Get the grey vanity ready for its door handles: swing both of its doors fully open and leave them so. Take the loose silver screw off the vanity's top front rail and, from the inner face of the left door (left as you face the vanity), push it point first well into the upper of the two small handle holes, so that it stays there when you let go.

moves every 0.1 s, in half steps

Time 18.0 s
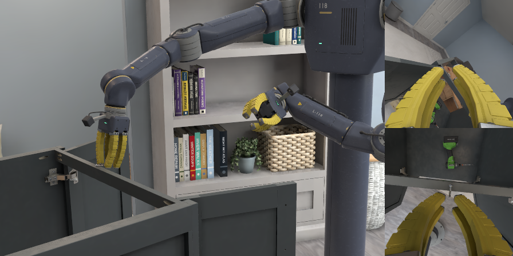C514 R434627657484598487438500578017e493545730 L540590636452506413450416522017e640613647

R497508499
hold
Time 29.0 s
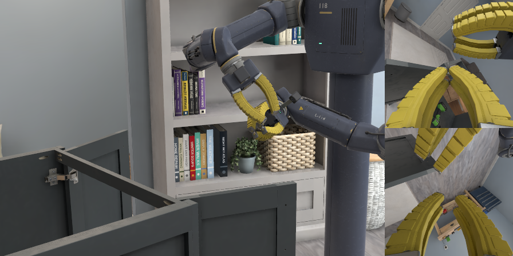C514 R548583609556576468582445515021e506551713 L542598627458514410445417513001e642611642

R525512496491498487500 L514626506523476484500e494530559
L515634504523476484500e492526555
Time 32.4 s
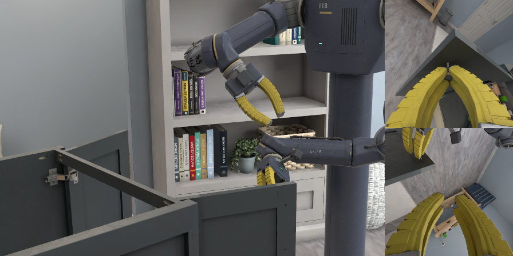C514 R551584609560573466580442517021e508556714 L551643611490539409433429477001e642615649

L502500495
hold
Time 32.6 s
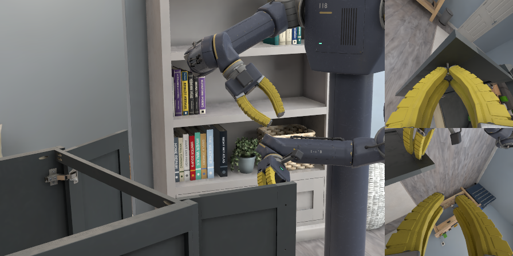C514 R551584609560573466580442517021e508556714 L552644610490539409433429477001e643615649

hold
hold
L502500495
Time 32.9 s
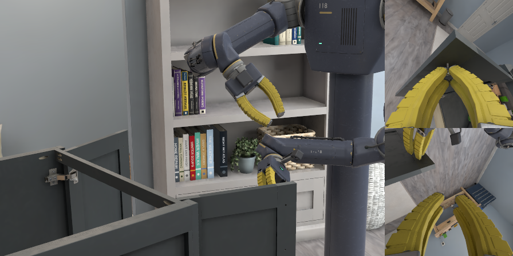C514 R551584609560573466580442517021e508556714 L552644610490539409433429477001e643615649

L503500492
L504500491
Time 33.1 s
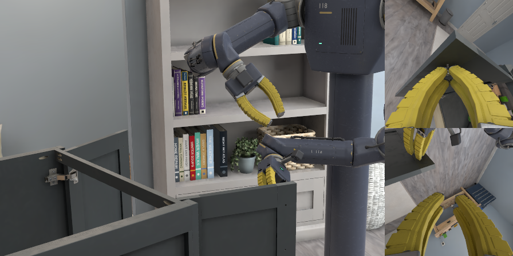C514 R551584609560573466580442517021e508556714 L552644609490539409433429477001e643615648

L504500491
L503500492
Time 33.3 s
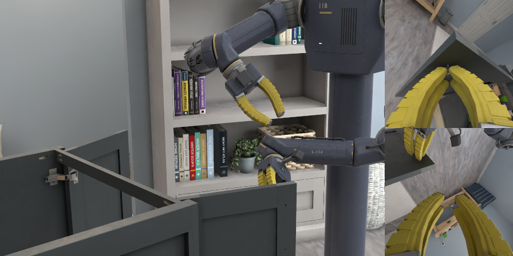C514 R551584609560573466580442517021e508556714 L552644609489539409433429477001e643615648

R500500500
hold
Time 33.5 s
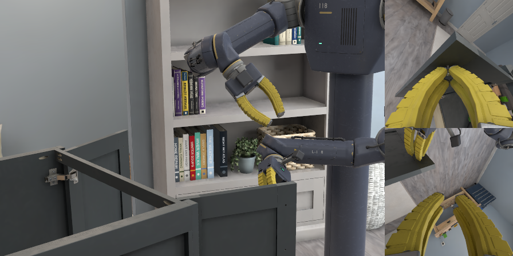C514 R551584609560573466580442517021e508556714 L552644609490539409433429477001e643615648

hold
L501500497
L500500500500500500516
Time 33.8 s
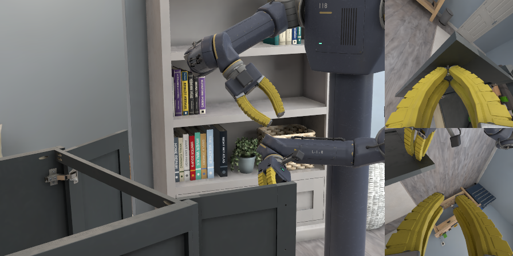C514 R551584609560573466580442517021e508556714 L552644609490539409433429477001e643615648

hold
L500500500
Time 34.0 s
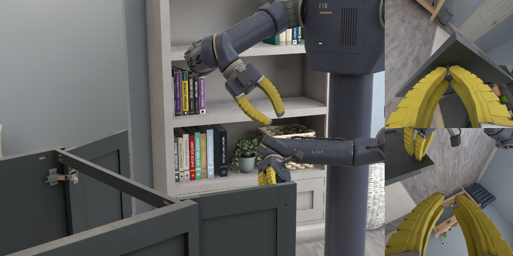C514 R551584609560573466580442517021e508556714 L552644609490539409433429477005e643615648

hold
hold
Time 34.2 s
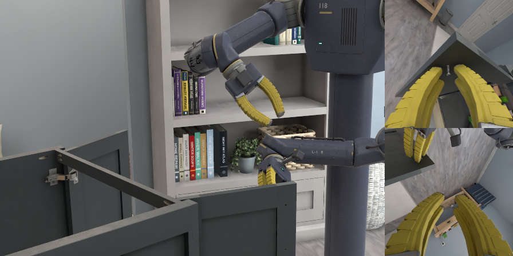C514 R551584609560573466580442517021e508556714 L552644609490539409433429477022e643615648

hold
L500500500
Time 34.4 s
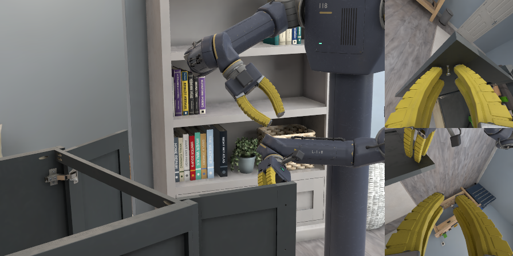C514 R551584609560573466580442517021e508556714 L552644609490539409433429477023e643615648

L496500506
L496500513
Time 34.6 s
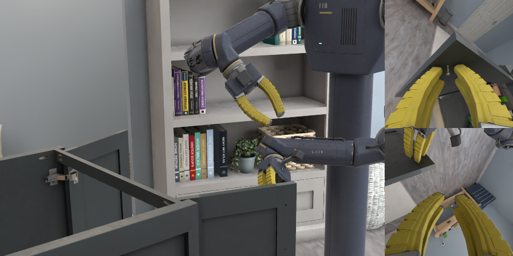C514 R551584609560573466580442517021e508556714 L552643609490539409433429477023e643615648

L495502521
L495502521
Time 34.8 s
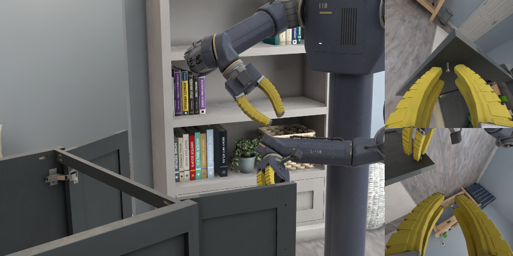C514 R551584609560573466580442517021e508556714 L551644611490539409433429477023e642615650

L493500517e490500507
L495500512e492498502
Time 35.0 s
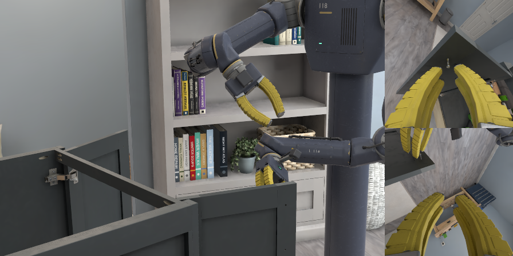C514 R551584609560573466580442517021e508556714 L551644613490539409433429477023e641615651

L496500506
hold
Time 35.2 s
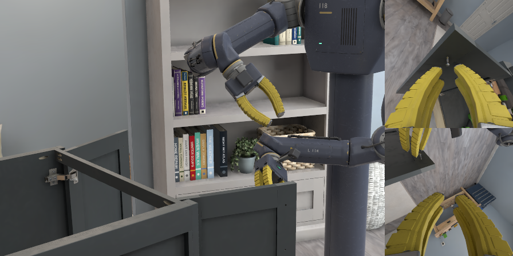C514 R551584609560573466580442517021e508556714 L550644614490539409433429477023e641615651

hold
L500500500500500500477
hold
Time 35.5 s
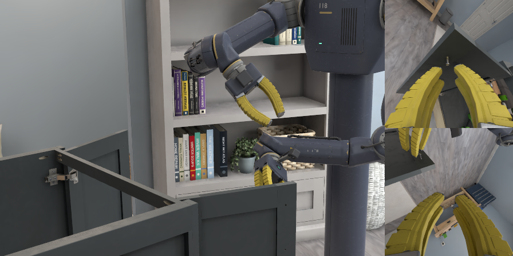C514 R551584609560573466580442517021e508556714 L550644614490539409433429477023e641615651

hold
hold
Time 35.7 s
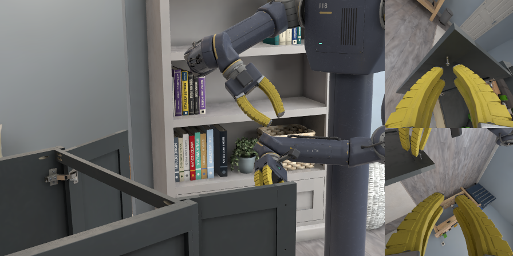C514 R551584609560573466580442517021e508556714 L550644614490539409433429477013e641615651

hold
hold
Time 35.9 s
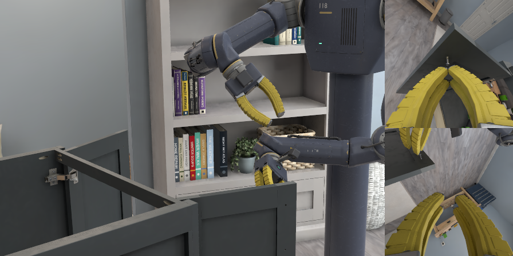C514 R551584609560573466580442517021e508556714 L550644614490539409433429477000e641615651

hold
hold
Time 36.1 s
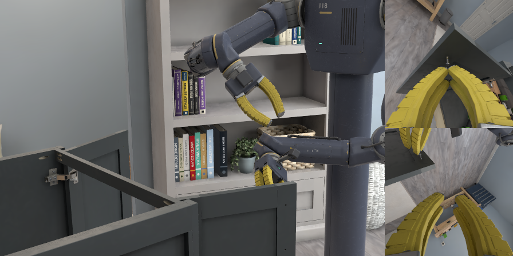C514 R551584609560573466580442517021e508556714 L550644614490539409433429477000e641615651

L504502494
L505502488
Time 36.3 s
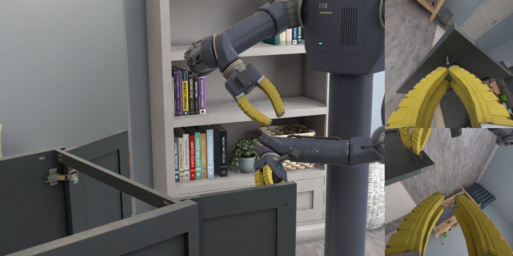C514 R551584609560573466580442517021e508556714 L550644614490539409433429477000e641615651

L504500487
L504498489
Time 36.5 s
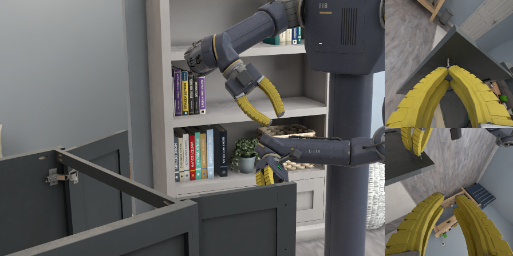C514 R551584609560573466580442517021e508556714 L551644613490539409433429477000e642615650

L504500489
L505500488
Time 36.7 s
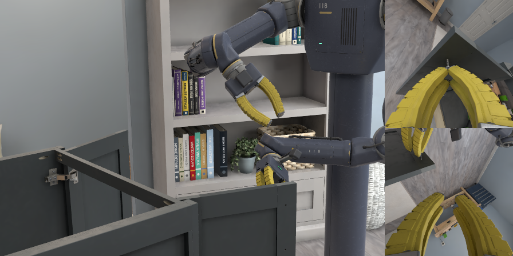C514 R551584609560573466580442517021e508556714 L551644612489539409433429477000e642615650

hold
L504500491
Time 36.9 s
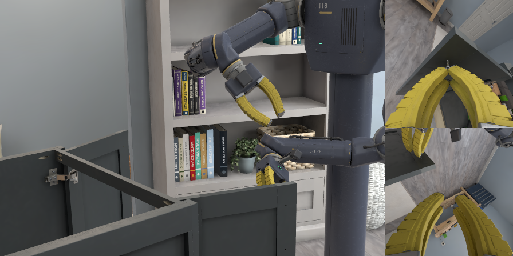C514 R551584609560573466580442517021e508556714 L551644612489539409433429477000e642615650

hold
hold
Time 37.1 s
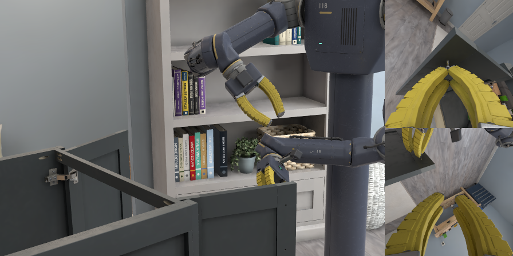C514 R551584609560573466580442517021e508556714 L551644612489539409433429477000e642615650

L504500489
L504500487
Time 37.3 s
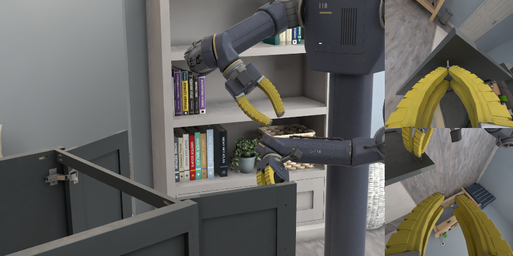C514 R551584609560573466580442517021e508556714 L551644612489539409433429477000e642615650

L505500484
L505502484
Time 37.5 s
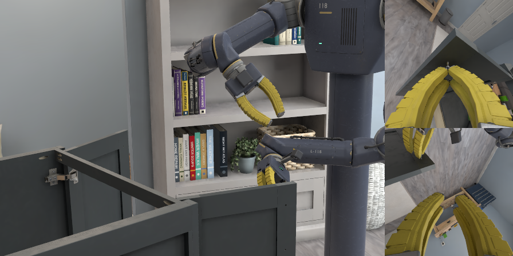C514 R551584609560573466580442517021e508556714 L552644611489539409433429477000e643615649

L505502484
L505500484
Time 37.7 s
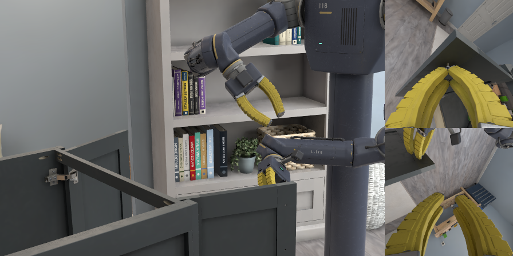C514 R551584609560573466580442517021e508556714 L552644610489539409433429478000e643615649

L505500484
L506500486
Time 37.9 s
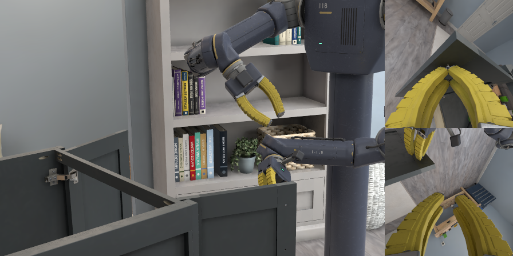C514 R551584609560573466580442517021e508556714 L552644609489539409433429477000e643615648

hold
hold
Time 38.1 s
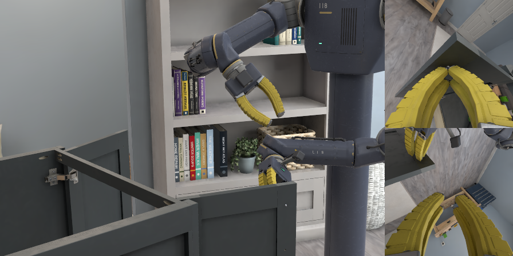C514 R551584609560573466580442517021e508556714 L552644608489539409433429477000e643615648

R500500500500500500540 L503500496
R500500500500500500540 L499500503
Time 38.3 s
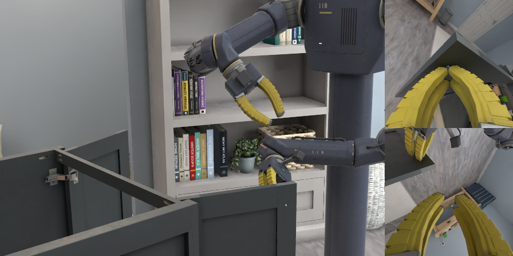C514 R551584609560573466580442517021e508556714 L552644609489539409433429477000e643615648

R500500500500500500540 L496500511
R500500500500500500540 L493500521500500500537e490500507
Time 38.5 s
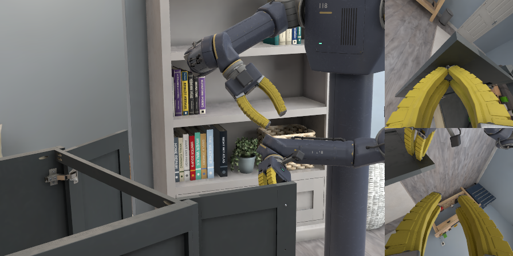C514 R551584609560573466580442517039e508556714 L552644609490539409433429477000e643615649

R500500500500500500540 L487496540
R500500500500500500540 L481488556500500500540
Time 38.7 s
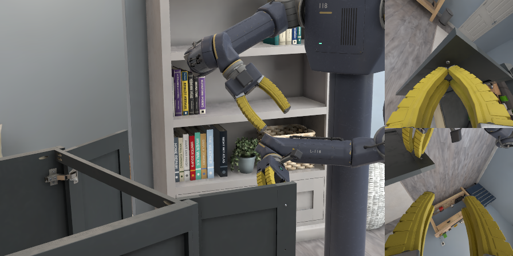C514 R551584609560573466580442517062e508556714 L551643613490539409433429477000e642615650

R500500500500500500540 L476476572500500500540
R500500500500500500540 L473464581500500500540e467508550
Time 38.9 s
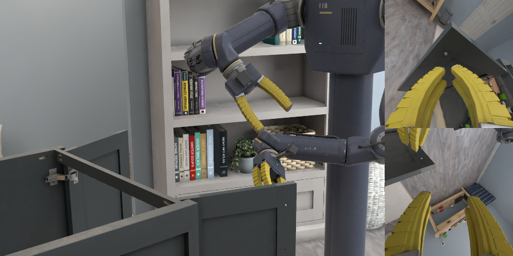C514 R551584609560573466580442517079e508556714 L549641620489539409433429477017e639616655

R500500500500500500531 L472456583500500500540e463508555
L474456578498498501540e464508558
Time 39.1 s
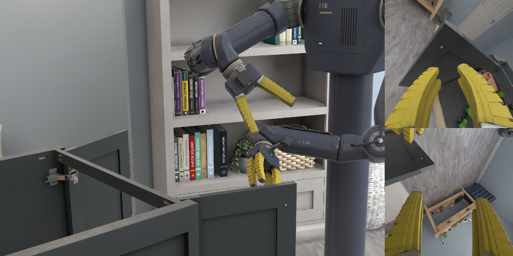C514 R551584609560573466580442517106e508556714 L546637629489540409433429477043e635617660

L480464562498498501540
L487476540500500500540
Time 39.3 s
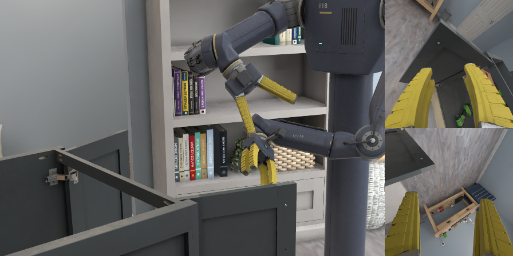C514 R551584609560573466580442517110e508556714 L543633636490539409434429477071e632618666

L494490519500500500539
L498498505
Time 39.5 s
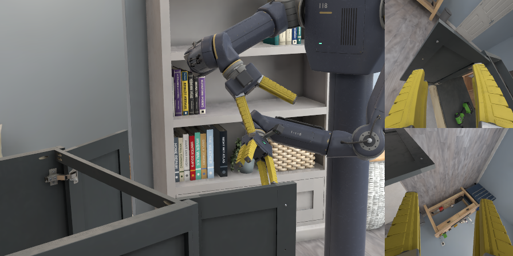C514 R551584609560573466580442517110e508556714 L543631638489539409433429477098e631618668

L500500500
hold
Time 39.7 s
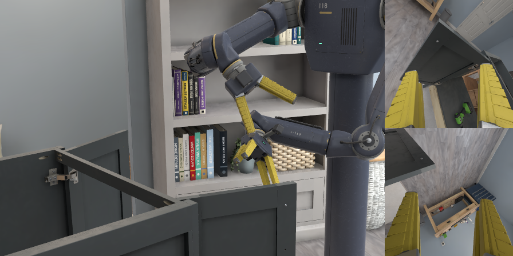C514 R551584609560573466580442517110e508556714 L543631638490539409434429477110e631618669

hold
hold
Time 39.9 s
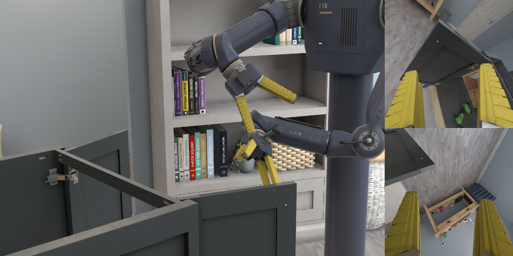C514 R551584609560573466580442517110e508556714 L543631638490539409434429477110e631618669

hold
hold
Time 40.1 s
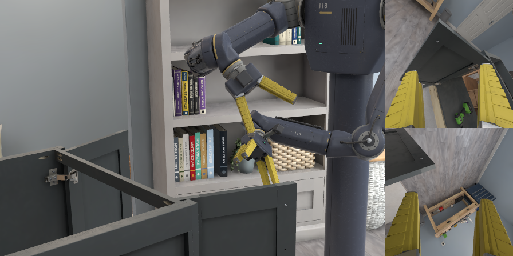C514 R551584609560573466580442517110e508556714 L543631638490539409434429477110e631618669

hold
hold
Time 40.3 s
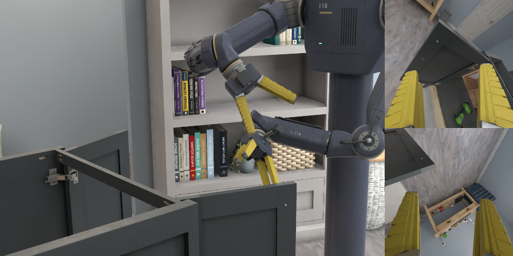C514 R551584609560573466580442517110e508556714 L543631638490539409434429477110e631618669

hold
hold
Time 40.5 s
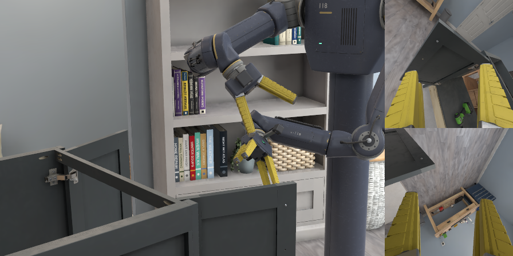C514 R551584609560573466580442517110e508556714 L543631638490539409434429477110e631618668

done
